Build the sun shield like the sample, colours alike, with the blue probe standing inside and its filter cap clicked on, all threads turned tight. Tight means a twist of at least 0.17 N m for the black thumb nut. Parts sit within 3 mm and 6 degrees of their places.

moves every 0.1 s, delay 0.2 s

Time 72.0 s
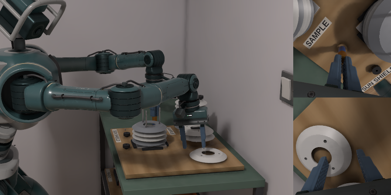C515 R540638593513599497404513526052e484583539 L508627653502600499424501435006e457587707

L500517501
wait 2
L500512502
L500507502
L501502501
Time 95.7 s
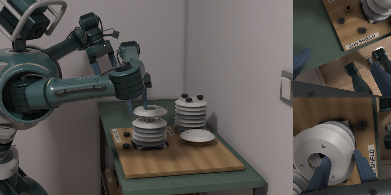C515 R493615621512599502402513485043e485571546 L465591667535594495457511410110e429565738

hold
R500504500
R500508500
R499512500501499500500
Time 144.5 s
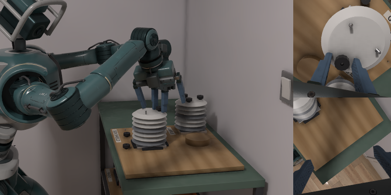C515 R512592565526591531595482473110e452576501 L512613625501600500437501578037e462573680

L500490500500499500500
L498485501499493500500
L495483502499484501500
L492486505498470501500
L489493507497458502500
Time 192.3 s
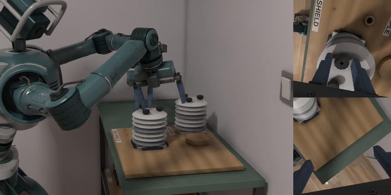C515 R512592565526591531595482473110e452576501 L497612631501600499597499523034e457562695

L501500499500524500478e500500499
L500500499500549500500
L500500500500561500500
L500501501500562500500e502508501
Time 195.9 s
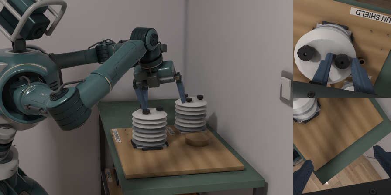C515 R512592565526591531595482473110e452577501 L498612631501600500462501592034e460574694

L500500500500438500500e499495500
L500500500500439500500
L500499500500439500500
L500500500500438500500e498495502
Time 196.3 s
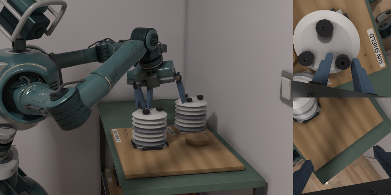C515 R512592565526591531595482473110e452577501 L498612631501600500404501528034e460572694

L500500500500438500500
L500500500500438500500
L500500500500438500500e499495500
L500500500500438500500
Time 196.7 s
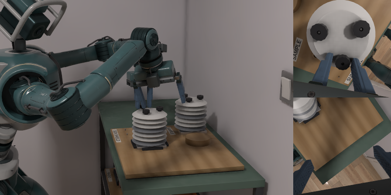C515 R512592565526591531595482473110e452577501 L498612631501600500418501443034e460571694

L500500500500439499500
L500501500500439499500e498494502
L500500500499439500500
L500499500499439500500
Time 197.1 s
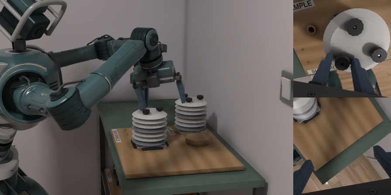C515 R512592565526591531595482473110e452576501 L497612631501600500493501400034e459568694

L500500500500439500500e498494500
L500500500500438500500
L500500500500438500500
L500500500500439500500e498493500
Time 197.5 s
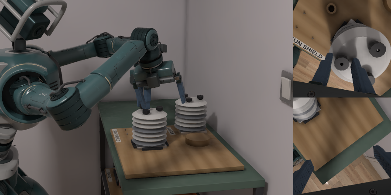C515 R512592565526591531595482473110e452577501 L497612631501600500573499432034e458566694

L500501500500438500500
L499500500500446500478
L500500500500488500500e498496501
L500500500500533500500
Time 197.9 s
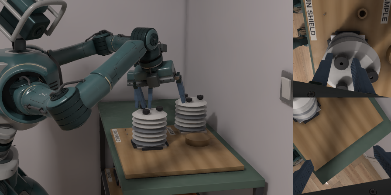C515 R512592565526591531595482473110e452576501 L497612631500600500599500511030e458564694

L501500500500557500500
L501500500500562500500
L501500500500562500500e501506501
L501500500500562500500
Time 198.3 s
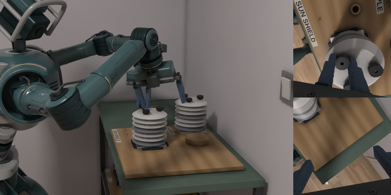C515 R512592565526591531595482473110e452577501 L497612631501600500586499449023e458566694

L501500500500561500500
L501500500500562500500e501504500
L500500500500562500500
L500500500500561500500
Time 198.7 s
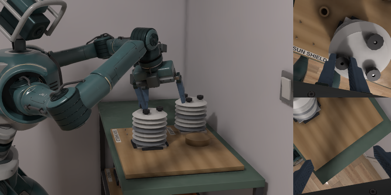C515 R512592565526591531595482473110e452577501 L497612631501600500514500401023e459568695

L501500500500562500500
L501500500500562500500e501503499
L501500500501562500500
L501500500501561500500
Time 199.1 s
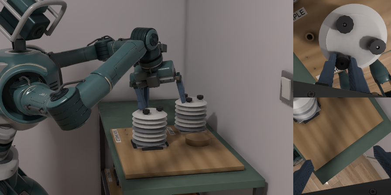C515 R512592565526591531595482473110e452577501 L497612631501600499440500420023e459570695

L501500500500562500500
L501500500500561500500e500501500
L501500500500561499500
L501500500500562500500
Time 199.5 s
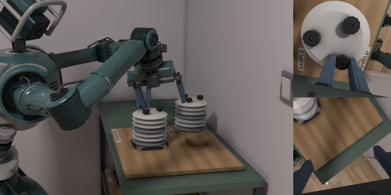C515 R512592565526591531595482473110e452577501 L497612631500600500400500507023e460572694

L501500500500561500500
L501500500500562500500e500501500
L500500500500561499500
L500500500500562499500
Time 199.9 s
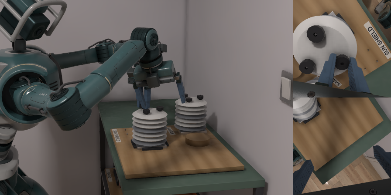C515 R512592565526591531595482473110e452577501 L497612631500600500434500575023e460573694

L501500500500562500500
L501500500500562500500e500503501
L501500500500562500500
L501500500500557500500
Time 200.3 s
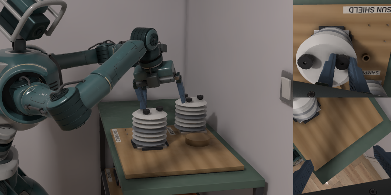C515 R512592565526591531595482473110e452576501 L497613631501600500528500596023e460575694

L501500500501537500500
L500500500501515500500
hold
hold
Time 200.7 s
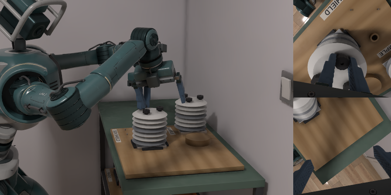C515 R512592565526591531595482473110e452576501 L497613631500600500574500567023e460576694

L501500500500475500511e499495501
L501500500500450500500
L501500500500439500500
L500500500500438500500
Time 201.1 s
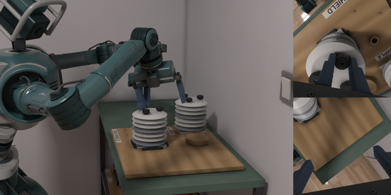C515 R512592565526591531595482473110e452576500 L498613631500600500548500588033e460575694

L499500500500439500500e499496501
L499500500500439500500
L500500500501439500500
L500500500500439500500e499496501
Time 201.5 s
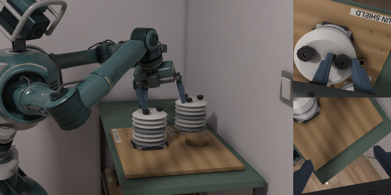C515 R512592565526591531595482473110e452577501 L497613631501600500472501596034e460574694

L500500500500438500500
L500500500500439500500
L500500500500439500500e499497501
L500500500500439500500
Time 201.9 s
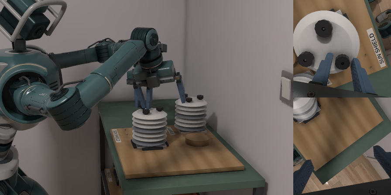C515 R512592565526591531595482473110e452577501 L497613631501600500404501529034e460573694

L500500501500439500500
L500500500500439500500e499494500
L500500500500438500500
L500500500500439500500
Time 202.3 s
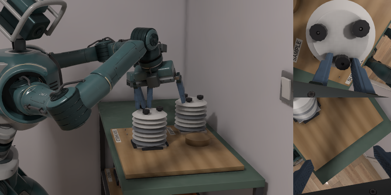C515 R512592565526591531595482473110e452577501 L497613631501600500412501453034e460572694

L500500500500439500500e498494501
L500500500500439500500
L500500500500439500500
L500500500500439499500
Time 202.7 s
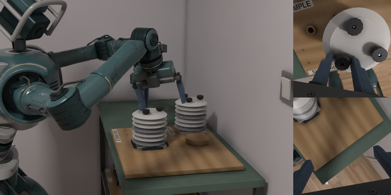C515 R512592565526591531595482473110e452577501 L497613631501600500491500400034e459569694

L500500500500438499500e498493501
L500500500499438500500
L500500500499439500500
L500500500500440500500e497492501
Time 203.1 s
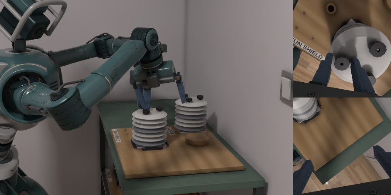C515 R512592565526591531595482473110e452576501 L497613631501600500572499431034e459566695

L500500500500440500500
L500500500500447500478
L500500500500488500500
L500500500500533500500e501503500
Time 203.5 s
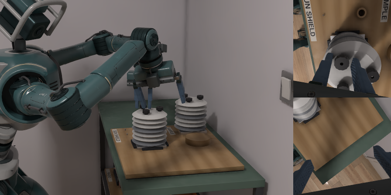C515 R512592565526591531595482473110e452577501 L497613631501600500600499499032e458564694

L501500500500557500500
L501500500500562500500
L501500500500561500500e501505500
L500500500500561500500
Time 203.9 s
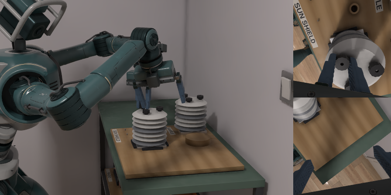C515 R512592565526591531595482473110e452576501 L497613631501600500590499456023e458565695

L500500500500561500500
L500500500500562500500
L500500500500562500500e501504500
L500500500500562500500
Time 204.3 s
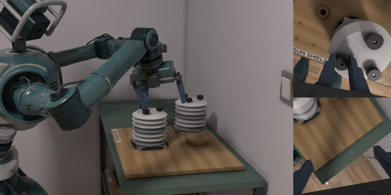C515 R512592565526591531595482473110e452577501 L497613631501600500512500401023e459569695

L500500500500562500500
L501500500501562500500e501504499
L501500500501561500500
L501500501500562500500
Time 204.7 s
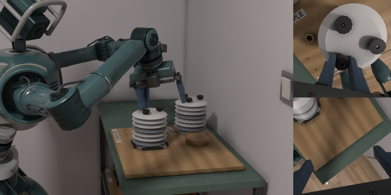C515 R512592565526591531595482473110e452576501 L497613631501600500430500429023e460571695

L501500501500561500500e500501500
L501500501500561500500
L501500501500562500500
L501500500500562499500
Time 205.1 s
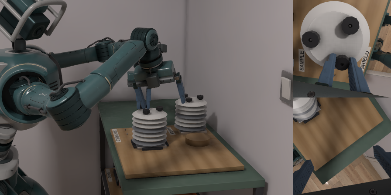C515 R512592565526591531595482473110e452577500 L497613631500600500400500498023e460572694

L501500500500561499500e501502499
L501500500500562499500
L501500500500562499500
L501500500500562499500e500500500
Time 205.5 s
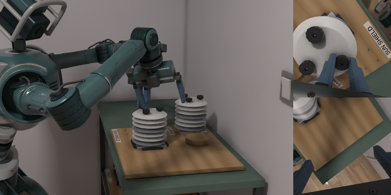C515 R512592565526591531595482473110e452576501 L497613631500600500445500583023e460574694

L501500500500561499500
L501500500500561500500
L501500500500561500500
L501500500500558500500
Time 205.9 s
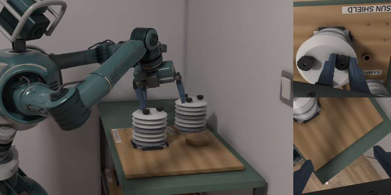C515 R512592565526591531595482473110e452577501 L497613631500600500531500595023e460575694

L501500500500537500500e500499500
L501500500500510500511
L501500500500478499500
L500500500500453499500
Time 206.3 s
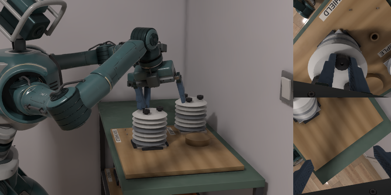C515 R512592565526591531595482473110e452576501 L497613631500600500575500566027e460575694

L500500500500440500500e499496501
L500500500500438500500
L500500500500438500500
L500500500500439500500
